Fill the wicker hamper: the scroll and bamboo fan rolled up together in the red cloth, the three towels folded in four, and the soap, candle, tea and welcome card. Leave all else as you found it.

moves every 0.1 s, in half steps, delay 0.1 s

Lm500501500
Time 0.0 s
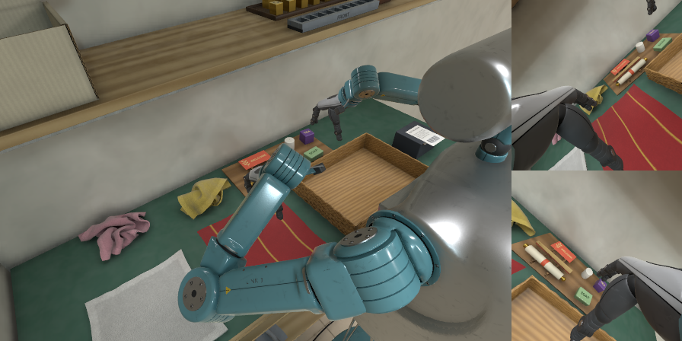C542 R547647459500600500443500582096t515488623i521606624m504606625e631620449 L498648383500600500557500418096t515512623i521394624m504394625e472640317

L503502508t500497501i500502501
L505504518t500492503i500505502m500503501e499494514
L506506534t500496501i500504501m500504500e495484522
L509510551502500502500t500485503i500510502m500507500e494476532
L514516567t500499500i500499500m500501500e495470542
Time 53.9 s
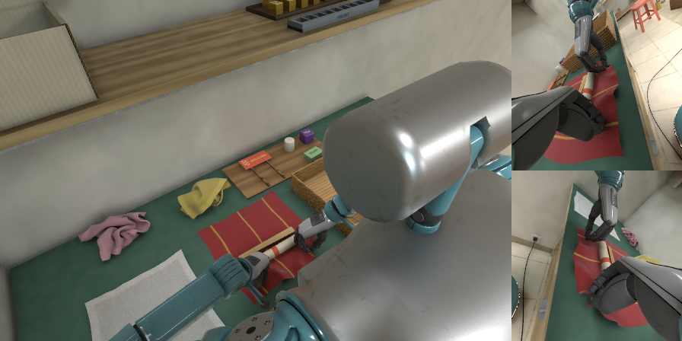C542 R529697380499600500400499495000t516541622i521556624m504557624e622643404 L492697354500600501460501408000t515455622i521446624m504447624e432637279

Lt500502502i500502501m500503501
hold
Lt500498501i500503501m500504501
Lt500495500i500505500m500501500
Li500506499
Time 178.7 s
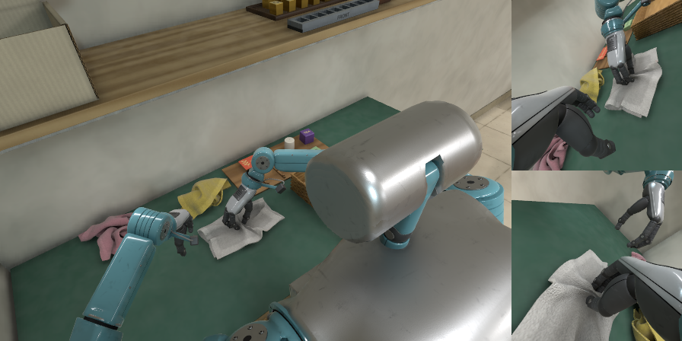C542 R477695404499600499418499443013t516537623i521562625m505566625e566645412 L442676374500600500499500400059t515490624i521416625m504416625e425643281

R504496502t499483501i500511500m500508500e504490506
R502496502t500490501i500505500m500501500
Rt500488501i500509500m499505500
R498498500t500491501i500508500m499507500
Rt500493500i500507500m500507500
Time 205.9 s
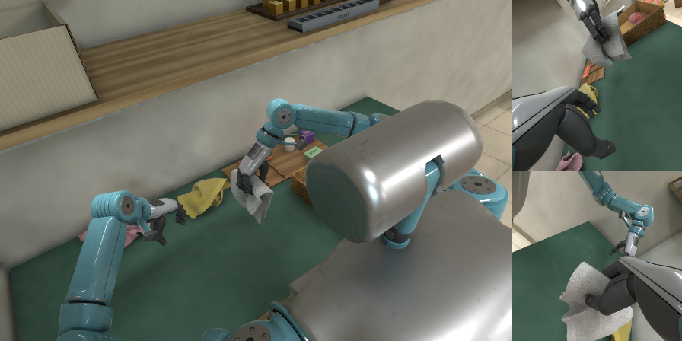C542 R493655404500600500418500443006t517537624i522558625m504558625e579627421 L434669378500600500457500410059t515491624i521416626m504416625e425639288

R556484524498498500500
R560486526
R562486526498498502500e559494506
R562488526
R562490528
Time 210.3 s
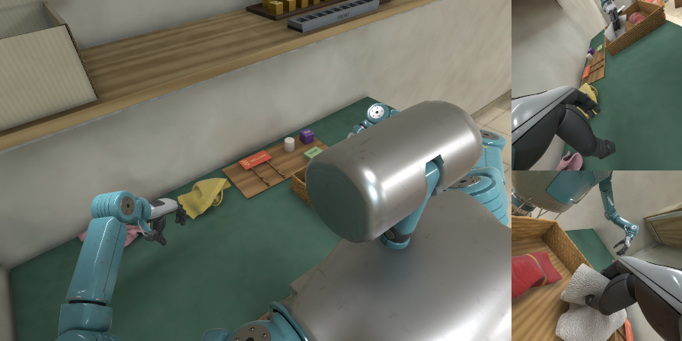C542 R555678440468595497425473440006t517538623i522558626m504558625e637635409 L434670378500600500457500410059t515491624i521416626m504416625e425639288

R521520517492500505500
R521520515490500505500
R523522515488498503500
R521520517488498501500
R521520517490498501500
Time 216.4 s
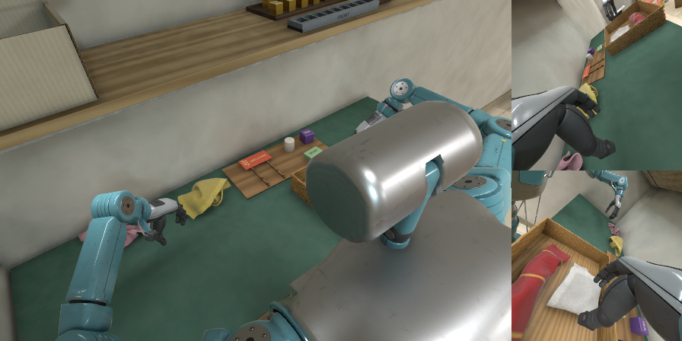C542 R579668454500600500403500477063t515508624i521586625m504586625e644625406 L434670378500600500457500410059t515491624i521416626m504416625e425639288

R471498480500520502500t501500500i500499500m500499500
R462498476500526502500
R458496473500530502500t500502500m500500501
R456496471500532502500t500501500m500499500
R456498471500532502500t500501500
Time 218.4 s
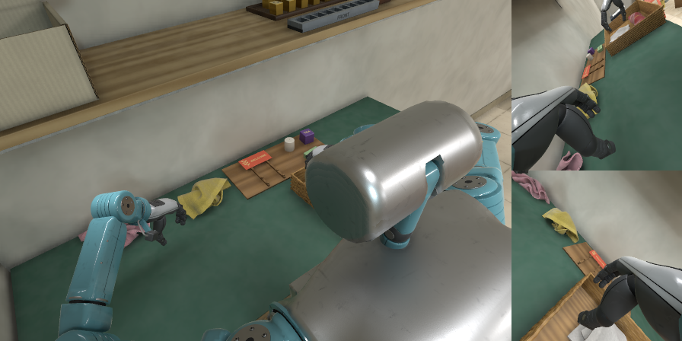C542 R539669427493599508431490572061t515509624i521584625m504585625e632632413 L434670378500600500457500410059t515491624i521416626m504416625e425639288

R464512474506530504500
R464512476506530504500
R464512476506530504500
R468510478506528504500
R475508482506524504500
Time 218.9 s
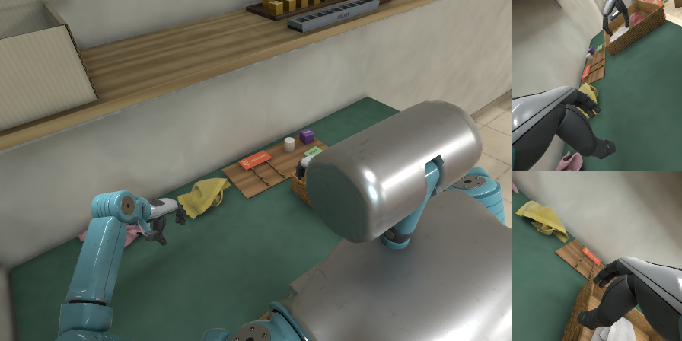C542 R528672420493598516456482588061t515509624i521584625m504585625e607644418 L434670378500600500457500410059t515491624i521416626m504416625e425639288

R483508487504516502500e454512501
R488506493502510502500
R494502496
hold
hold
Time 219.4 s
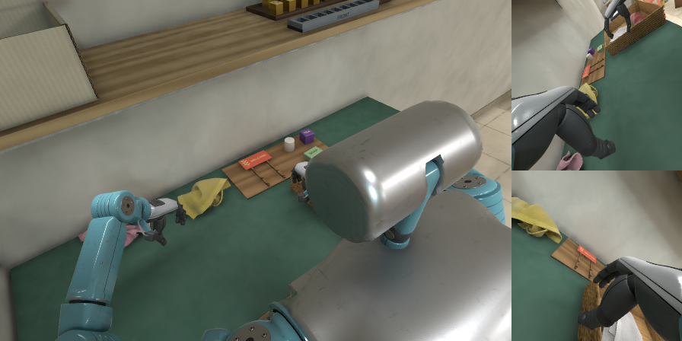C542 R525673417493598520467479592061t515509624i521584625m504585625e600646418 L434670378500600500457500410059t515491624i521416626m504416625e425639288

hold
R490500503t500501500i500499500m500499500 L500500500500496500500t500499500
R480500507500496498500t500503500i500498500m500497500 L498500502502490498500
R467500512498492498500t500505500i500497500m500499500 L498502506502484498500t500494500i500503500m500502500
R455500517498490500500t500502500i500498500m500498500 L499504510504478498500t500497500i500502500
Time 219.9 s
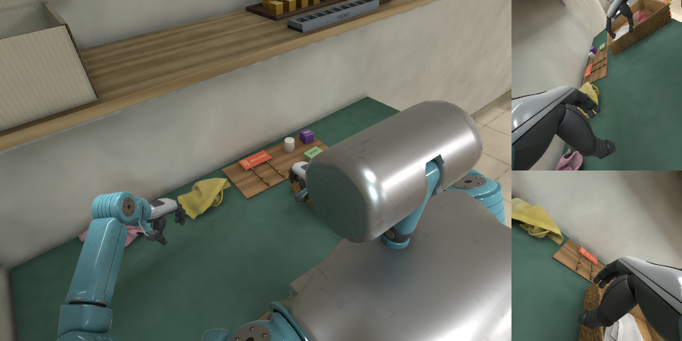C542 R521673419493598519464480591057t515511624i521583625m504583625e598645418 L433670378501600501463501407057t515489624i521417626m504416625e425639288

R441500524498486500500t500503500i500498500 L497506516504474500500t500496500i500502500
R434500528498482498500t500509500i500494500m500496500 L493508522506470500500t501491499i500506499m500504499
R430500535498480498500t500501500i500499500m500499500e470486504 L492510529508468499500t500499500i500501500m500501500e500502502
R431500541498478500500t500507500i500495500m500497500e472484504 L492512533508468497500t500493500i500505500m500503500
R433500544498478502500t500497500i500501500m500499500e476486504 L492514535508468499500t500504500i500499500m500501500
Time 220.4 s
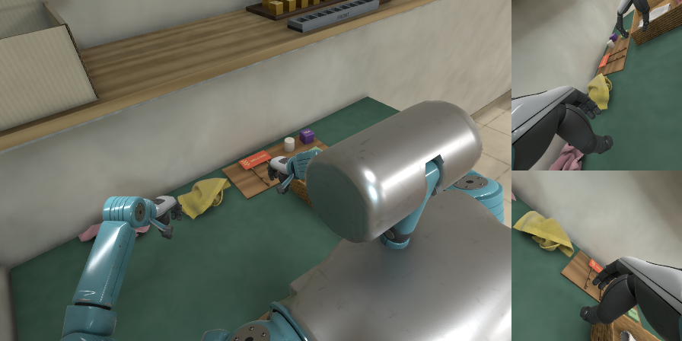C542 R504673426492598515450483585048t515517624i521579625m504580625e590643419 L432672385501600507489507401047t515483624i521421625m504420625e425640288

R435502548498476502500 L491516539508468499500t500503500m500501500
R433508554500474502500 L489518545510470499500i500498500
R436514560500472502500 L485522551510470501500
R442518558500472502500 L485524551508474501500
R451518551502476502500 L487520547508478501500
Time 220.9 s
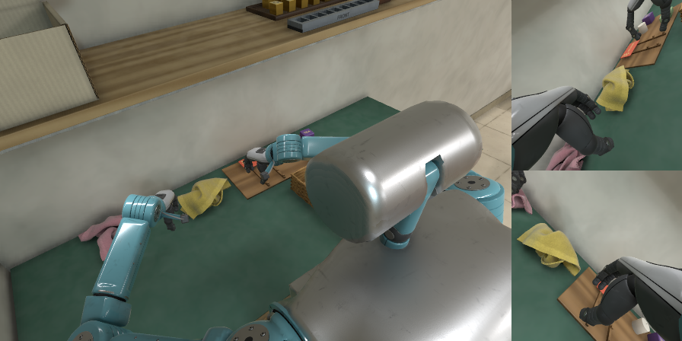C542 R488676439489599512433484573050t515515624i521579625m504580625e584641419 L429677396498599513514513402050t515485624i521420625m504421625e427644293

R464514538502482502500 L490514537506484502500
R476510526500488502500 L494510524504490502500
R489504515500494500500 L497506512
L498502504502498502500
R500500500
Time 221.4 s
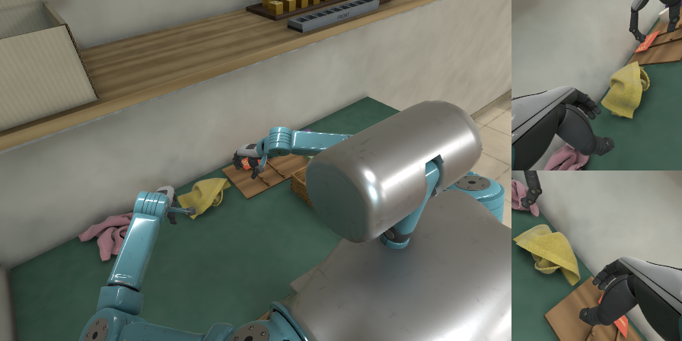C542 R481678446487599511425483564050t515514624i521579625m504580625e578640418 L427680403495598517525518405050t515485624i521420625m504421625e430647300

L502500500500500500500
R500502500500500502500
R498500498502498504500 L506500500502500500500
R496500498504496506500t500501500 L512500501506500502500t500501500m500499500
R490502497507494508500t500505500i500497500m500499500 L520502501512502503500
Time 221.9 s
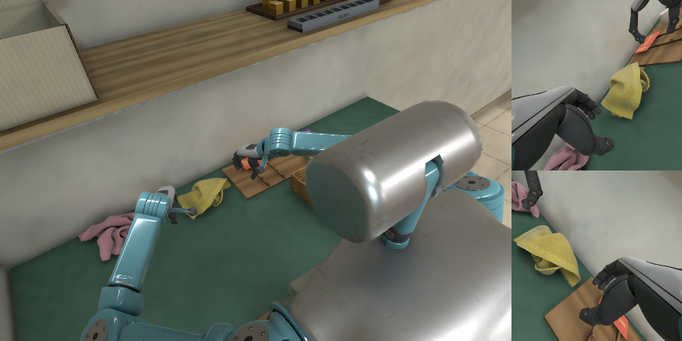C542 R480678446485598512425481563050t515514624i521579625m504580625e578641418 L428679403495598518525519405050t515485624i521420625m504421625e430648300

R486504495509492511500t500502500i500498500m500498500e508506499 L528504502516504503500t500502500i500499500
R480504493513488515500t500504500i500497500 L532506506520502505500
R478506495515488519500t500509499i500494499m500496499 L535508508522502505500m500499500
R478512497515488521500t500499500i500499500m500499500 L537512510522502505500i500499500
R478512499513488521500t500498500m500499500 L533514512524502506500
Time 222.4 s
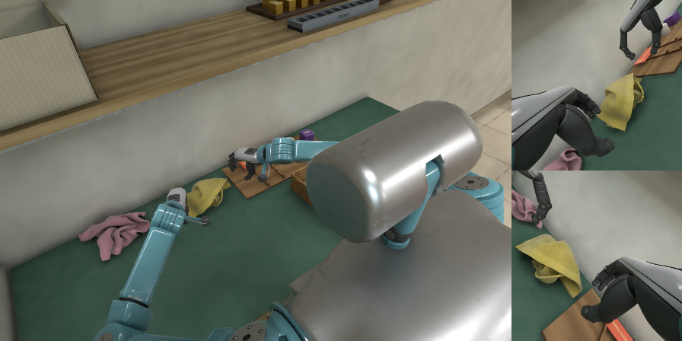C542 R474680445469593521423463552038t515522624i521574625m504576625e581646417 L436681406492593536521537410053t515487624i521420625m504419625e433655295

R478514501513488521500 L531516514524502506500
R476514502513488521500 L529516514524502504500
R476518502514488523500t500499500 L525522516524500504500
R476520504514490523500 L521526519526500506500
R480524505511492519500 L517528521522500507500
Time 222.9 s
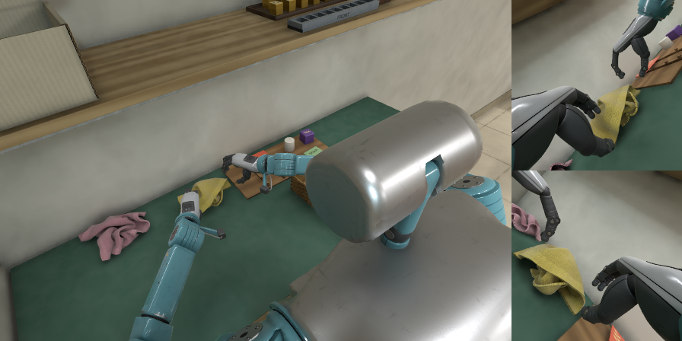C542 R467683446449582527428442538043t515518624i521576625m504576625e581655412 L443686411487581557518558421053t515487624i521419625m504419625e442668293

R482524507509492517500 L511526519518500505500
R486520505507494514500 L505520516514500503500
R492516505505496508500 L503516510510500501500
R496508502
R498502500500500502500 L502504502
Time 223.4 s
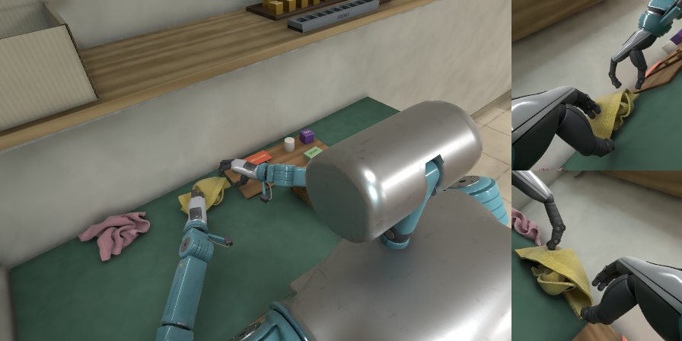C542 R464688447440575529432434532044t515517624i521576625m504576625e579662407 L445690415486574565516567427053t515487624i521419625m504419625e449675293

hold
R500500500
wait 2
R498498502 L498500502
R494498502 L498500506
R490500505 L499500510
R489500509 L497498512
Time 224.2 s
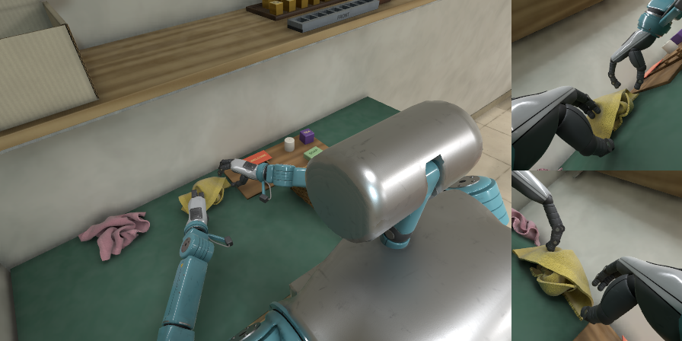C542 R463687447440574529433433532044t515517624i521576625m504576625e578662407 L445690415485574565516567428053t515487624i521419625m504419625e450675294

R485500511 L495498516
R483500511 L495500518
R481500511 L495500520
R481498511 L495500520
R483498509 L495500518
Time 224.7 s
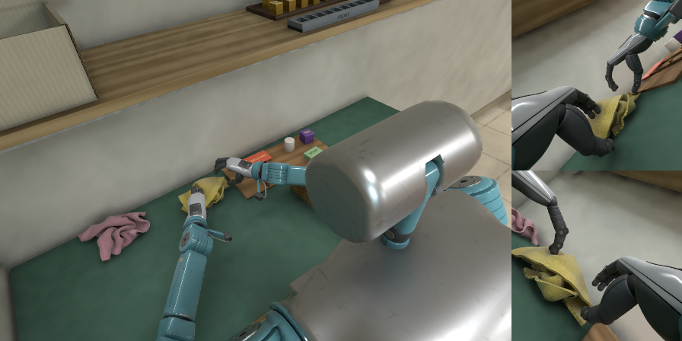C542 R459687450440574529433433532044t515517624i521576625m504576625e573660407 L444690420485574565516567428053t515487624i521419625m504419625e450674298

R487498509 L497500514
R490500507 L497502510
R492502505 L498500506
L498500504
hold
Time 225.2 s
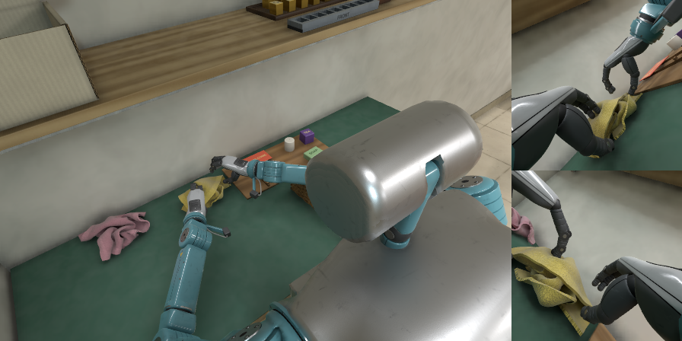C542 R456687452440574529433433532044t515517624i521576625m504576625e567657406 L443690423485574565516567427053t515487624i521419625m504419625e450673302

hold
hold
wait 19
R502504502
R504508502
R502508502
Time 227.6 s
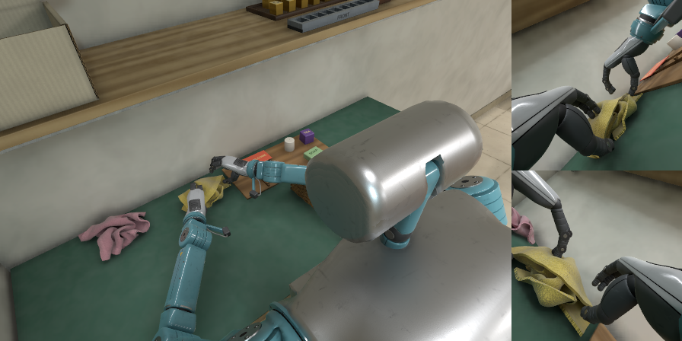C542 R456688452440574529433433532044t515517624i521576625m504576625e568657406 L442690423485574565516567428053t515487624i521419625m504419625e450673302

hold
hold
hold
L502500498
L502500496
L501500492
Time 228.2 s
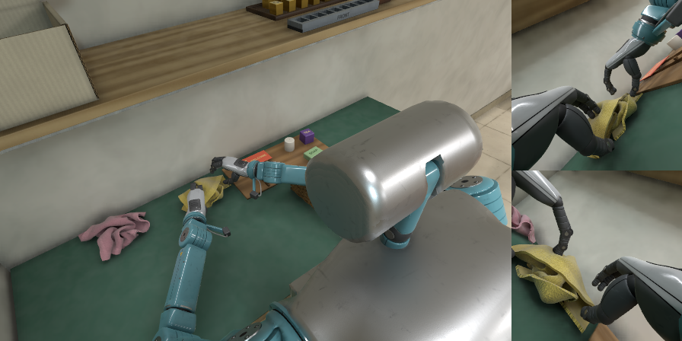C542 R456689453440574529433433532044t515517624i521576625m504576625e567658406 L443690423485574565516567428053t515487624i521419625m504419625e450673301

L503500490
L505502488
L505502486e493502484
L503500484e493500484
L505500486e497502484
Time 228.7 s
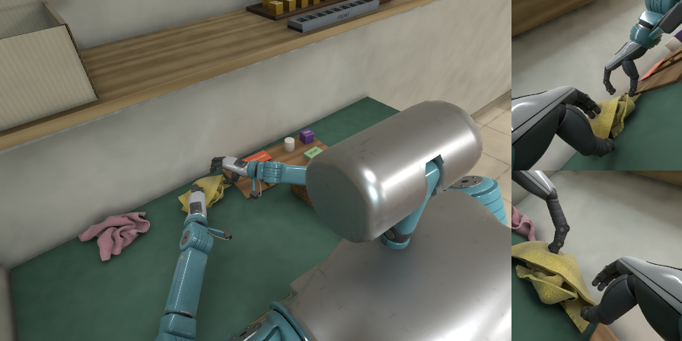C542 R456689453440574529433433532044t515517624i521576625m504576625e568658406 L444691420485574565516567428053t515487624i521419625m504419625e449674298

L505500486
L505502488
L501500492
L502500496
L502500498
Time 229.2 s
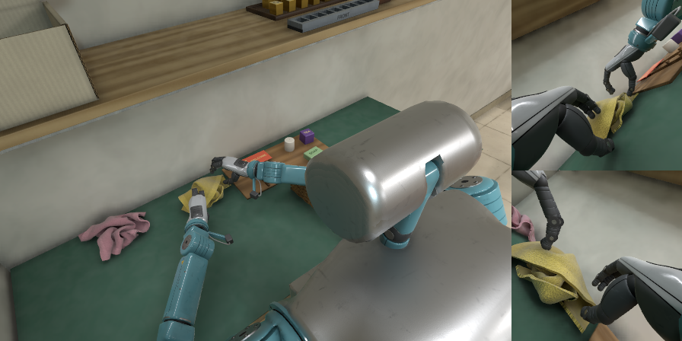C542 R456689453440574529433433532044t515517624i521576625m504576625e568658406 L445690417485574565516567428053t515487624i521419625m504419625e449675295

hold
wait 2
R498500500
R496500502
R492500505
R490500507
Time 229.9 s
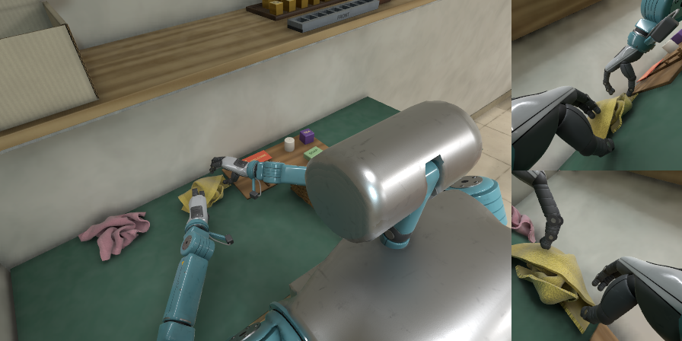C542 R455689453440574529433433532044t515517624i521576625m504576625e566657405 L445691417485574565516567428053t515487624i521419625m504419625e449675295

R488498507
R488498507
R491500509
R491500509
R490500507
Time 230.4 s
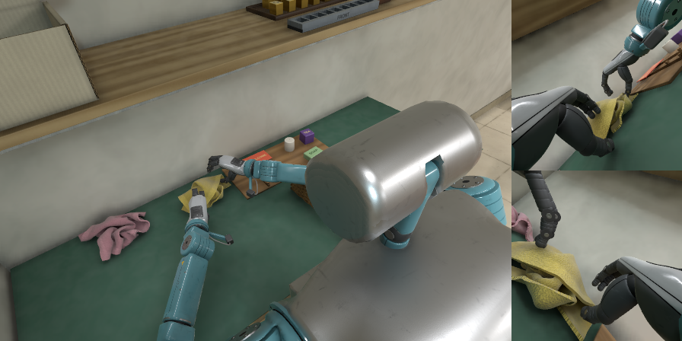C542 R453689455440574529433433532044t515517624i521576625m504576625e561655404 L445691417485574565516567428053t515487624i521419625m504419625e449675295

hold
R496500500
hold
R500500500
hold
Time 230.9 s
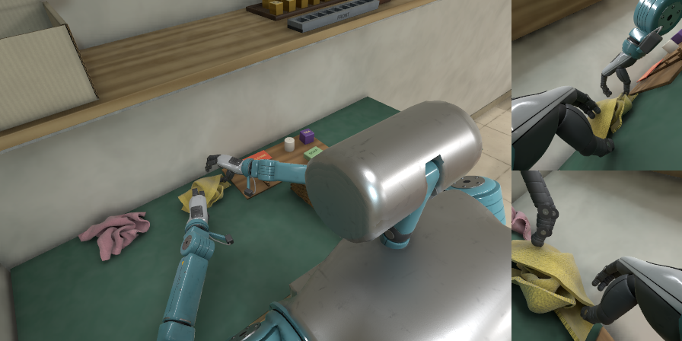C542 R451689455440574529433433532044t515517624i521576625m504576625e560654404 L445691417485574565516567428053t515487624i521419625m504419625e449675295

Rt500502500i500498500m500498500
R502500500t500505500i500497500m500499500
R504502498t500502500i500498500m500499500
R504502498t500502500i500498500
R504502498t500507499i500495499m500497500
R504502498t500503500i500496500m500496500
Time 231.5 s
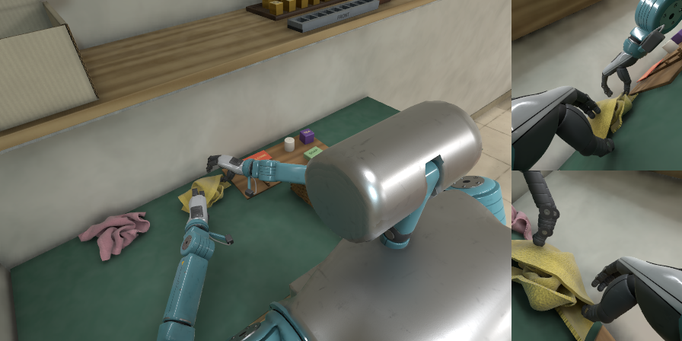C542 R452689455440574529433433532038t515521624i521573625m504575625e561655404 L445691417485574565516567428053t515487624i521419625m504419625e449675295

R504502498t500504500i500496500m500496500
R504502500m500496500
R506500500t500503500i500496500m500496500
R506500498t500503500m500496500
R504500498t500503500i500495500m500496500
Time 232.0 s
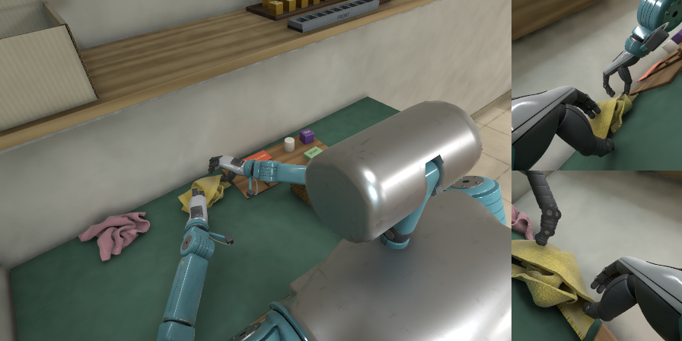C542 R453689455440574529433433532027t515526624i521567625m504569625e563656405 L445691417485574565516567428053t515487624i521419625m504419625e449675295

R502502498t500503500m500496500
R504502498t500501500i500499500m499500500
R506502498t500508498i500495498m500498499
R506502498t500503500i500495500m500496500
R504502498t500503501i500497501
